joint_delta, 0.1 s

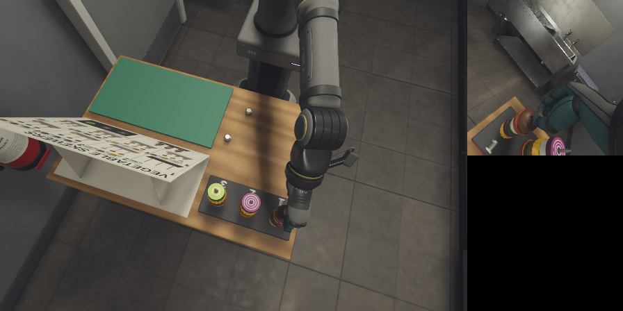R joints -18 51 0 51 -9 42 15, 674 187 168, 0 0 -100, 99 12 1, 13, tips 13 24 104, 17 49 105, 4 51 105. Torso joints 547. Base. Camera 771 81 690, -33 -10 -94, -32 95 1

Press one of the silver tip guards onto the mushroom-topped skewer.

R501506499505500491500487t503526489i499481492m500491496
